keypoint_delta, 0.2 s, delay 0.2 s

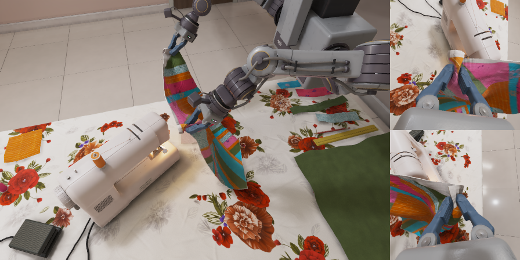R -86 501 744, -60 73 -33, -48 0 88, 3. L -16 501 392, -67 73 -14, -22 -1 98, 3. Base. Camera 841, -1 80 61, 100 1 0

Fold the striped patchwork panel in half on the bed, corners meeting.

R492408506481483498486483491 L499407504485484501487484492 B500500500
